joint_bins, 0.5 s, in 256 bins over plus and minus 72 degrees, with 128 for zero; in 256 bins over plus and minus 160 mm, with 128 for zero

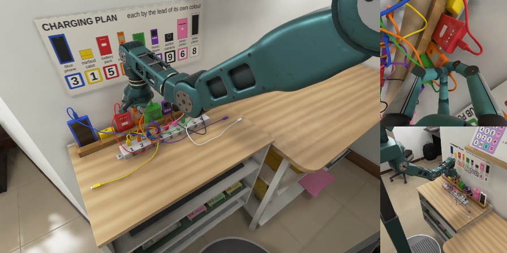R joints -11 42 60 1 -107 11, 656 99 124, 56 1 -83, 83 1 56, 2, tips 0 2 144, 11 6 151, -11 6 152. Torso joints 755. Base. Camera 10 283 592, 61 -42 -67, -55 -83 1

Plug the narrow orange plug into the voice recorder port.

128 127 131 128 125 128 31 128 128 128 127 128 128 128 128 128 128 128 128 128
